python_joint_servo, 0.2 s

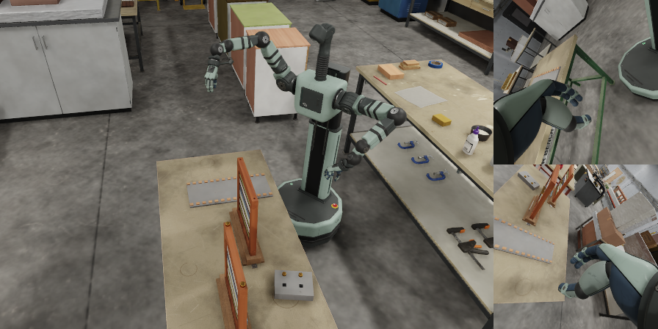R joints 163 23 -12 74 -12 -55 -33, 544 -371 477, 0 0 -100, 94 35 0, 41, tips 12 12 104, 20 66 105, 5 66 105, -8 34 55. L joints 143 72 9 114 32 -28 -131, 360 311 103, -1 1 -100, -18 98 1, 28, tips 13 -19 104, 20 -60 105, 5 -60 105, -8 -33 56. Torso joints 711. Base. Camera 1912 965 1422, -62 -50 -61, -63 77 2
right.servo_j([2.852, 0.404, -0.215, 1.296, -0.212, -0.961, -0.569])
right.gripper.move(0.041)
right.move_thumb(0.012, 0.012, 0.104)
right.move_index(0.020, 0.066, 0.105)
right.move_middle(0.005, 0.066, 0.105)
right.move_ring(-0.008, 0.034, 0.055)
left.servo_j([2.498, 1.262, 0.160, 1.989, 0.551, -0.489, -2.281])
left.gripper.move(0.028)
left.move_thumb(0.013, -0.019, 0.104)
left.move_index(0.020, -0.060, 0.105)
left.move_middle(0.005, -0.060, 0.105)
left.move_ring(-0.008, -0.033, 0.056)
torso.move(0.711)
base.move(0.000, 0.000, 0.000)

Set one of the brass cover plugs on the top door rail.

right.servo_j([2.848, 0.404, -0.214, 1.292, -0.212, -0.963, -0.568])
right.move_middle(0.005, 0.067, 0.105)
left.servo_j([2.494, 1.259, 0.163, 1.987, 0.549, -0.490, -2.280])
left.move_thumb(0.013, -0.019, 0.105)
left.move_ring(-0.008, -0.034, 0.056)
base.move(0.025, 0.056, -0.074)
